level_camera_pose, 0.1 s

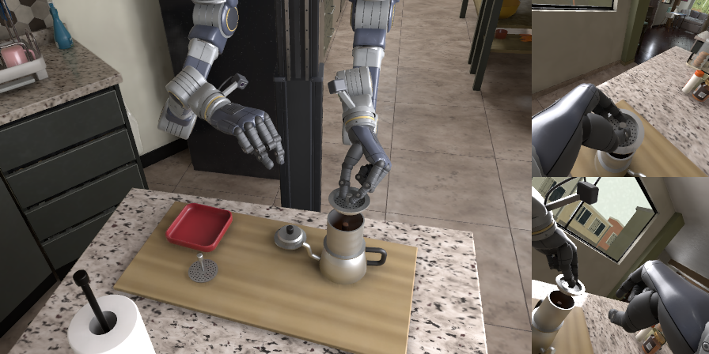R -17 508 691, 46 77 -45, 55 -64 -54, 11, tips 15 28 125, 15 64 126, 6 44 74, -10 40 66, -21 39 60. L 126 579 661, -50 70 -51, -71 0 70, 1, tips 15 -35 124, 16 -57 125, 7 -45 63, -10 -43 56, -22 -42 51. Base. Camera 795, -4 62 78, 100 6 0
R496627423546577455555436446011t500500500i500500500m500500500r500500500l500500500 L532645415450570449429500570001t500500500i500500500m500500500r500500500l500500500 B500500500

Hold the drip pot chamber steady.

R498628422542580457555440442011 L536645415448570451431500573000t501489497i502511496
